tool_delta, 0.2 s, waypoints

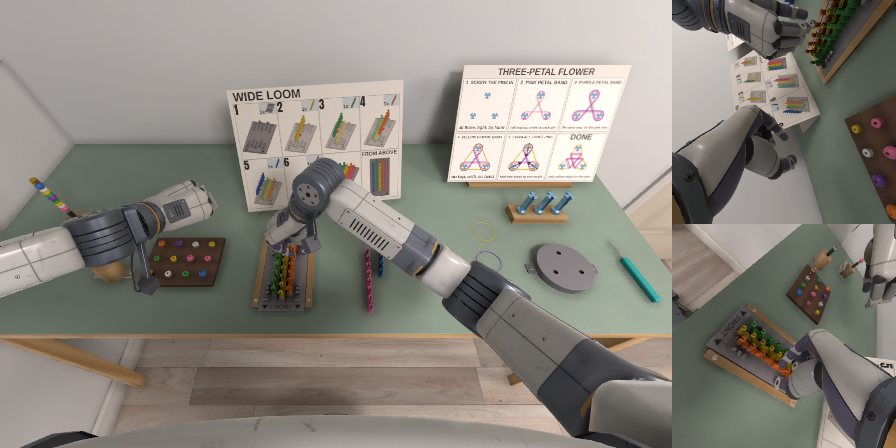R -90 578 360, 21 98 7, -98 21 0, 5, tips 15 32 124, 15 61 125, 6 44 74, -10 40 66, -22 39 60. L -300 491 423, -30 61 73, -92 0 -39, 14, tips 15 -26 124, 15 -67 126, 6 -43 74, -10 -41 66, -21 -39 59. Base. Head 0 53. Camera 633, 0 80 61, 100 0 0

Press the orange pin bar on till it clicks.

R501506508t500500500i500500500m500500500r500500499l500500500 L500500500500500500499t500501500i500499500m500500500r500500500l501501499 B500500500
